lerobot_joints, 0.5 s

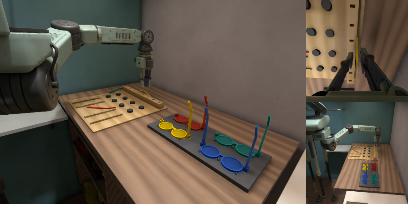R joints -64 106 95 75 73 89 -100, 771 261 891, 0 0 -100, 100 0 0, 20. Torso joints 619. Base. Camera 207 -403 1135, 64 67 -37, 73 -68 3
{"j1.pos": -63.6, "j2.pos": 106.0, "j3.pos": 95.5, "j4.pos": 75.1, "j5.pos": 73.0, "j6.pos": 89.2, "j7.pos": -100.4, "grip.pos": 17, "t1.pos": 619.1, "forward.pos": 0.0, "left.pos": 0.0, "turn_left.pos": 0.0}

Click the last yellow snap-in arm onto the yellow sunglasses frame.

{"j1.pos": -63.9, "j2.pos": 104.2, "j3.pos": 96.9, "j4.pos": 76.4, "j5.pos": 74.4, "j6.pos": 87.0, "j7.pos": -100.9, "grip.pos": 17, "t1.pos": 619.1, "forward.pos": 0.0, "left.pos": 0.0, "turn_left.pos": 0.0}
